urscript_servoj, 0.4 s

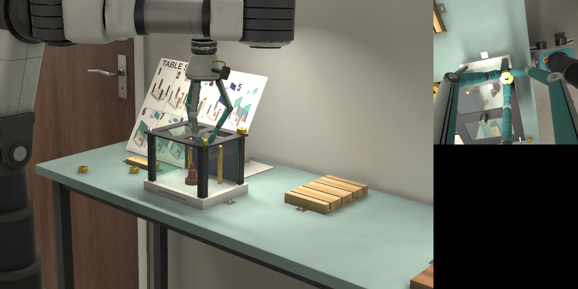R joints 93 64 -97 120 -92 85 97, 394 -230 171, 0 0 -100, -75 67 0, 18, tips 0 -15 198, 15 5 199, -11 10 198. Torso joints 450. Base. Camera -795 -1332 637, 72 64 -28, 67 -74 1
servoj([1.6203, 1.1227, -1.6958, 2.0861, -1.6009, 1.4906, 1.6935])
rq_move(229)
set_thumb([0.000, -0.015, 0.198])
set_index([0.015, 0.005, 0.199])
set_middle([-0.011, 0.010, 0.198])
set_torso([0.450])
set_base([0.000, 0.000, 0.0000])

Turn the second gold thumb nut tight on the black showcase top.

servoj([1.6142, 1.1249, -1.6864, 2.0882, -1.6001, 1.4956, 1.9029])
rq_move(252)
set_thumb([0.000, -0.001, 0.194])
set_index([-0.010, 0.000, 0.191])
set_middle([0.003, -0.006, 0.191])
set_base([0.000, 0.000, 0.0001])
